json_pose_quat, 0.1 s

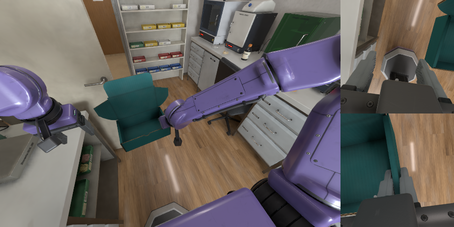R 467 -120 163, 56 6 -82, 10 -99 0, 13. L 425 197 272, 21 2 -98, 10 -100 0, 70. Base. Camera 128 -25 597, 65 -22 -73, -32 -95 0
{"right": {"position": [0.467, -0.120, 0.163], "rotation": [0.013, -0.954, -0.050, -0.296], "gripper": 0.013}, "left": {"position": [0.425, 0.197, 0.272], "rotation": [0.007, -0.993, -0.049, -0.104], "gripper": 0.070}, "base": [0.000, 0.000, 0.000]}

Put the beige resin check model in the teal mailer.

{"right": {"position": [0.465, -0.120, 0.164], "rotation": [0.015, -0.953, -0.050, -0.297], "gripper": 0.000}, "left": {"position": [0.424, 0.197, 0.273], "rotation": [0.007, -0.993, -0.049, -0.105]}, "base": [-0.029, 0.000, 0.000]}
